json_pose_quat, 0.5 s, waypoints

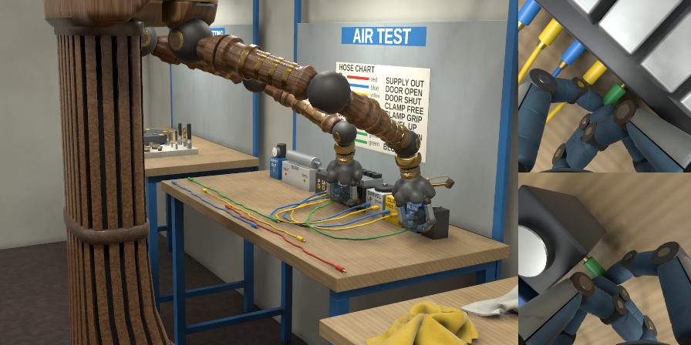R 729 -486 29, 23 0 -97, -97 -3 -23, 0, tips 0 35 115, 12 4 158, 1 -7 139, -12 4 158. L 726 -86 32, 23 30 -93, 97 -8 21, 0, tips 0 -35 115, 13 -4 159, 0 6 140, -12 -3 159. Base. Camera -643 -2087 628, 45 87 -20, 89 -46 0
{"right": {"position": [0.729, -0.486, 0.029], "rotation": [0.083, -0.711, 0.693, -0.083], "gripper": 0.000, "thumb": [0.000, 0.035, 0.115], "index": [0.012, 0.004, 0.158], "middle": [0.001, -0.007, 0.139], "ring": [-0.012, 0.004, 0.158]}, "left": {"position": [0.726, -0.086, 0.032], "rotation": [0.029, -0.710, -0.677, -0.188], "gripper": 0.000, "thumb": [0.000, -0.035, 0.115], "index": [0.013, -0.004, 0.159], "middle": [0.000, 0.006, 0.140], "ring": [-0.012, -0.003, 0.159]}, "base": [0.000, 0.000, 0.000]}

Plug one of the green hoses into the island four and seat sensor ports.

{"right": {"position": [0.727, -0.486, 0.030], "rotation": [0.086, -0.711, 0.692, -0.088], "thumb": [0.000, 0.035, 0.122], "index": [0.008, 0.001, 0.155], "middle": [0.000, -0.011, 0.133], "ring": [-0.008, 0.002, 0.155]}, "left": {"position": [0.724, -0.085, 0.033], "rotation": [0.023, -0.709, -0.678, -0.195], "thumb": [0.000, -0.034, 0.122], "index": [0.009, -0.003, 0.156], "middle": [0.000, 0.010, 0.134], "ring": [-0.008, -0.002, 0.156]}, "base": [0.000, 0.000, 0.001]}
